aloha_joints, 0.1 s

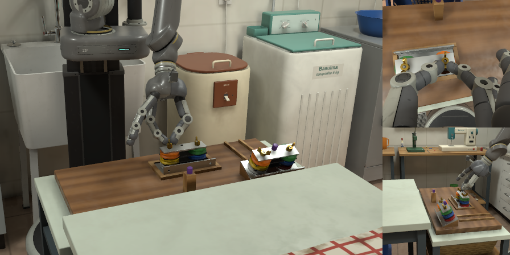R joints -59 41 -37 129 9 -15 124, 589 160 909, 60 -6 -80, -1 -100 7, 2, tips 0 -15 175, 30 97 175, 0 10 178, -30 97 175. Torso joints 809. Camera 1827 -81 1439, -90 22 -37, 23 97 3
[-1.038, 0.713, -0.639, 2.248, 0.151, -0.262, 2.171, 0.01, 0.000, -0.015, 0.175, 0.030, 0.097, 0.175, 0.000, 0.010, 0.178, -0.030, 0.097, 0.175, 0.809]

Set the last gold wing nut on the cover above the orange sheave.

[-1.037, 0.713, -0.639, 2.248, 0.150, -0.261, 2.171, 0.06, 0.000, -0.020, 0.175, 0.030, 0.097, 0.175, 0.000, 0.014, 0.178, -0.030, 0.097, 0.175, 0.809]
